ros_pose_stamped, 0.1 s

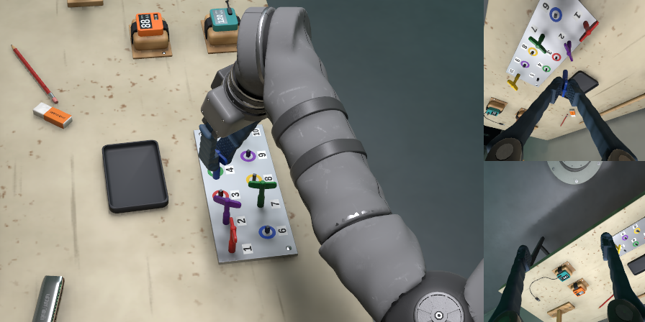R 400 -235 1036, 0 0 -100, 15 99 0, 124. L 580 94 918, 27 -23 -94, 67 74 1, 6. Camera 471 837 1678, 7 -69 -72, -99 -15 5
right_pose: {position: {x: 0.3997, y: -0.2346, z: 1.0356}, orientation: {x: -0.076, y: -0.997, z: -0.001, w: 0.002}}
right_gripper: {position: 0.1240}
left_pose: {position: {x: 0.5805, y: 0.0945, z: 0.9184}, orientation: {x: 0.355, y: 0.917, z: -0.058, w: 0.170}}
left_gripper: {position: 0.0060}

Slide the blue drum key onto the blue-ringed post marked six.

right_pose: {position: {x: 0.3997, y: -0.2346, z: 1.0356}, orientation: {x: -0.076, y: -0.997, z: 0.000, w: 0.002}}
left_pose: {position: {x: 0.5172, y: 0.1145, z: 0.9082}, orientation: {x: 0.346, y: 0.922, z: -0.057, w: 0.162}}
left_gripper: {position: 0.0004}
